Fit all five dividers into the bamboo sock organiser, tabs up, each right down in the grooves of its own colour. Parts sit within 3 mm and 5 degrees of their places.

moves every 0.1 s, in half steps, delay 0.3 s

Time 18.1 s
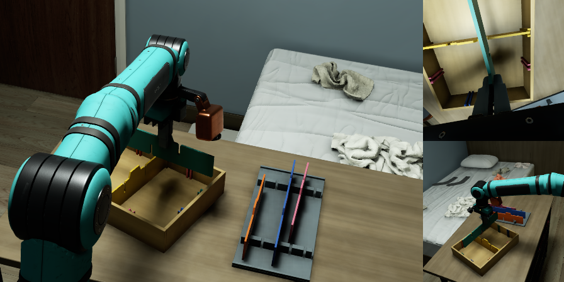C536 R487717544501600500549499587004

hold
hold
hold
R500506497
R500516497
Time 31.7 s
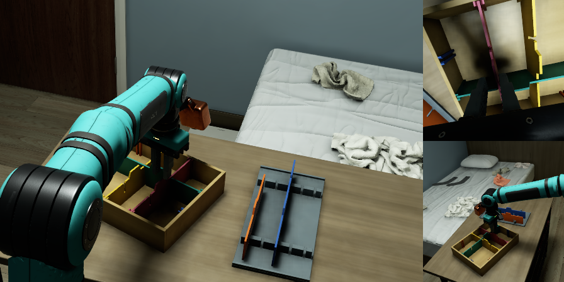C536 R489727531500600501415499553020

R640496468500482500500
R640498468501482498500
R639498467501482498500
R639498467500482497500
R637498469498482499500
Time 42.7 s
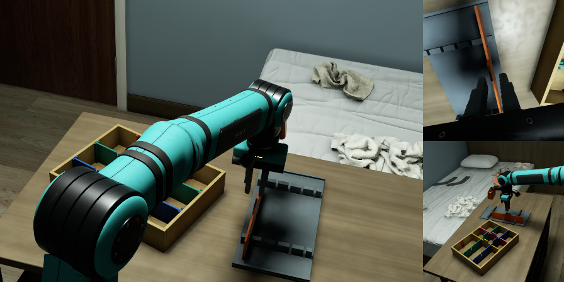C536 R541726515499600500403499523020

hold
hold
hold
hold
hold
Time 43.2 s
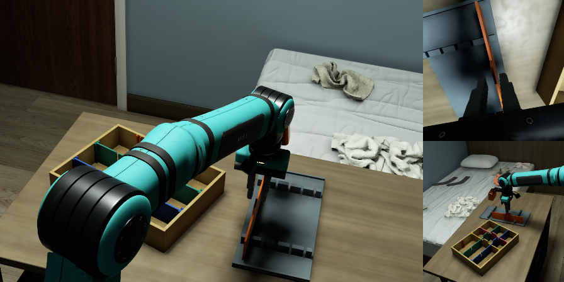C536 R542729515500600500403500525020

R497498498
hold
R497496498
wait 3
R497512498
R497530498
R498548499
R500552500
R498546499
R497532498
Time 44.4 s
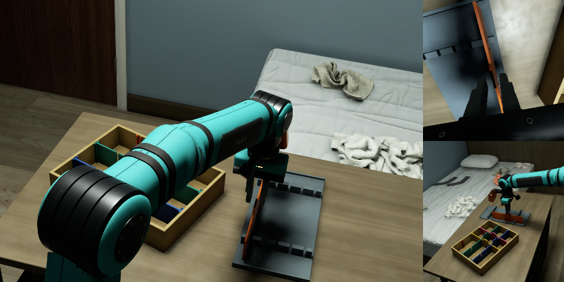C536 R542733515500600500403500525020

R497516498
hold
hold
hold
R498496499500500500480
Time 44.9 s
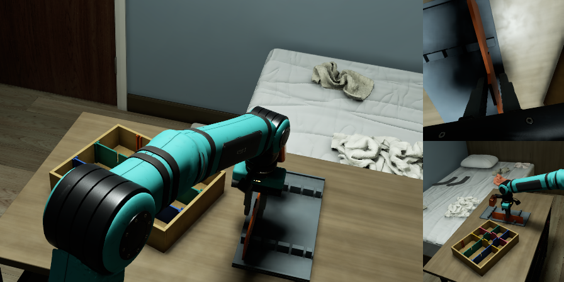C536 R542741515500600500403500525020

hold
hold
hold
hold
hold
R498482499
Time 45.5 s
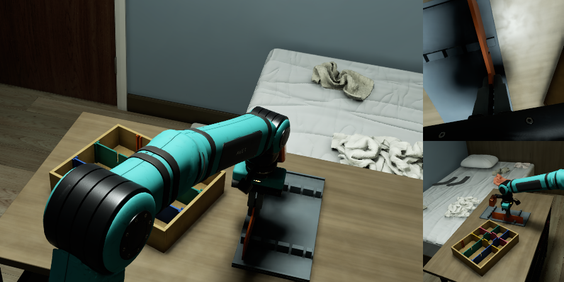C536 R542741515500600500403500525004

R498464499
R498432499
R498406499
R496392499
R489398501
R468430511500504500500
R441462522500506500500
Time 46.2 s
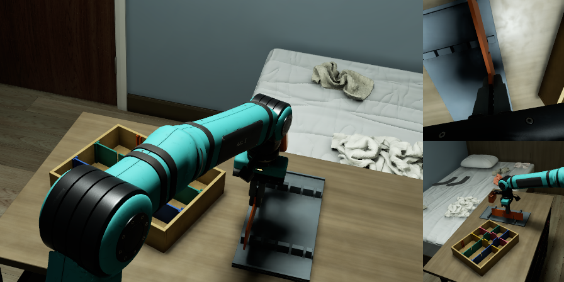C536 R542731515500600500403500525004

R410486536500508500500
R388494544500510500500
R376496550502512501500
R372496552502514501500
R372496552502514501500
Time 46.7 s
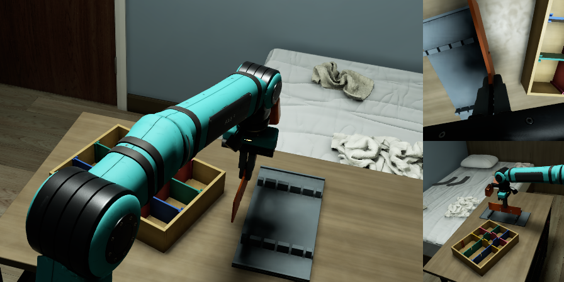C536 R532717519500600500404500528004

R372496552500514500500
R372498552502512501500
R372498552502512501500
R373498550502512501500
R372496552500514500500
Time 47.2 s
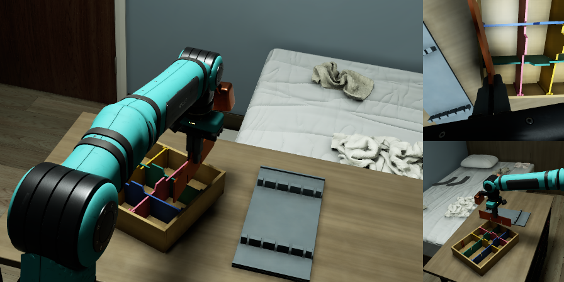C536 R503716532500600500408501538004

R372496552500514500500
R375498551502512501500
R387500546502512501500
R405502536500510503500
R436512526
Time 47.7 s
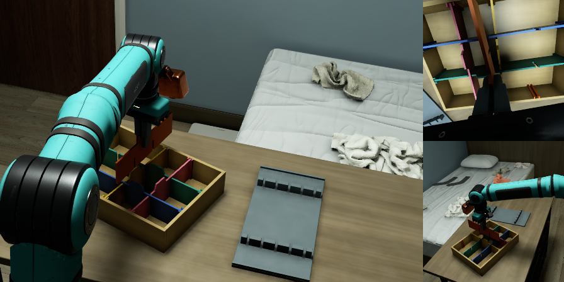C536 R473716544501600500412501548004

R466524514
R486526504502502501500
R497518498
R500508497
hold
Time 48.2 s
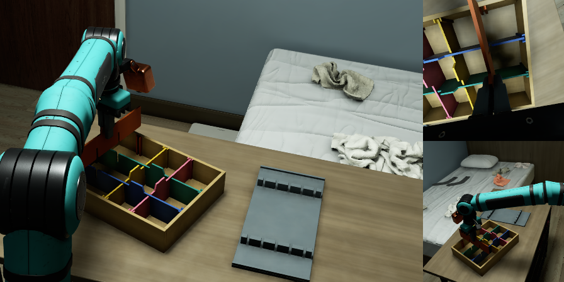C536 R454719553500600500415500553004

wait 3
R501498498
R504498498
hold
R501496498
hold
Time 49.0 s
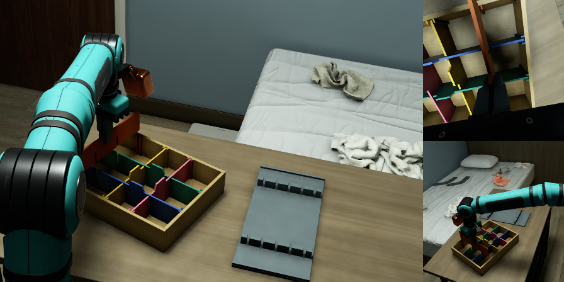C536 R453722553500600500416500554004

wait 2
R500508497
R500518497
R500522497
R498520499
R500518497
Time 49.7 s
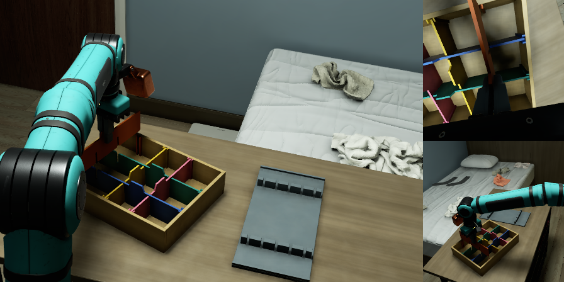C536 R453722553500600500416500554004

R500520497
R501528498
R500536500
R500544500
R500546497
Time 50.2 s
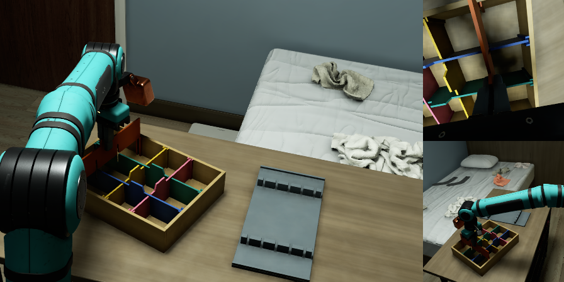C536 R453727553500600500416500554004

R500542497
R500536497
R500524500
R500514500
R500506497
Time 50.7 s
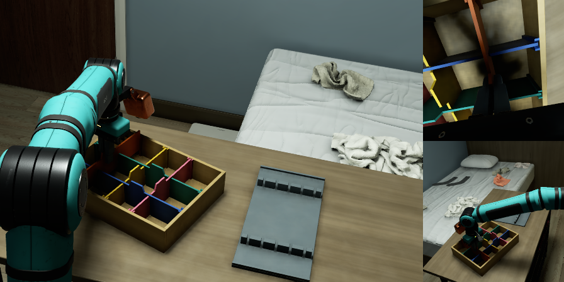C536 R453738553500600500416500554004

hold
hold
R501500498500500497516
R501498498
hold
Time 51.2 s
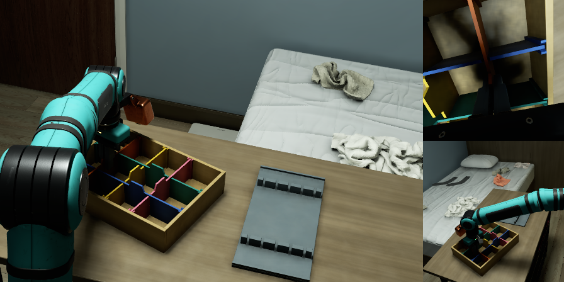C536 R453742553499600500416499554004

hold
hold
hold
R498478499502500501540
R500454497502500501540
R500418497500500500540
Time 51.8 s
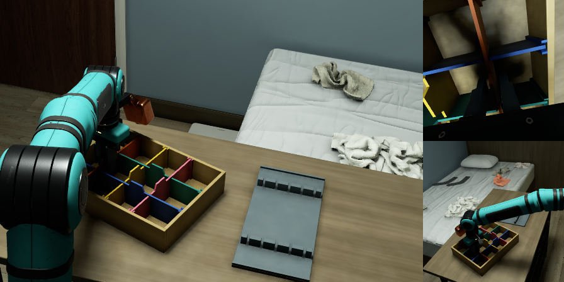C536 R454742553501600500416500554020

R499392492500500500534
R499378469
R499378440
R499402408
R498434391
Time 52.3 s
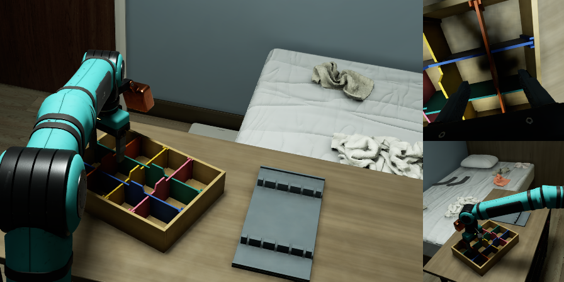C536 R453729552500600500416500554081

R498468409
R498486442
R500498474
hold
hold
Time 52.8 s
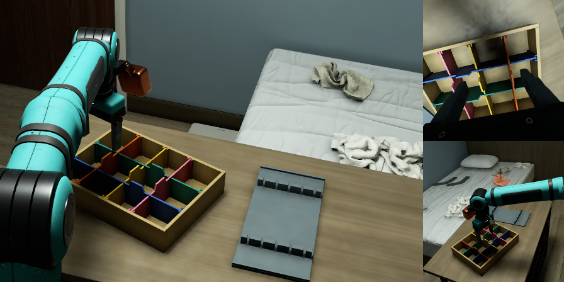C536 R453709533500600501416500554081

hold
hold
hold
hold
hold
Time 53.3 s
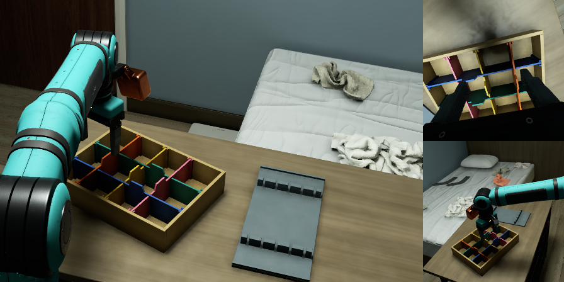C536 R453709530500600500416500554081

hold
hold
hold
hold
hold
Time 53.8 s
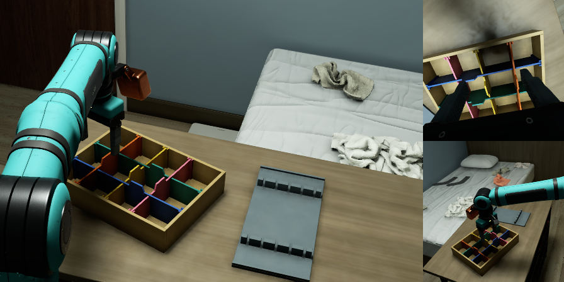C536 R453709530500600500416500554081

done
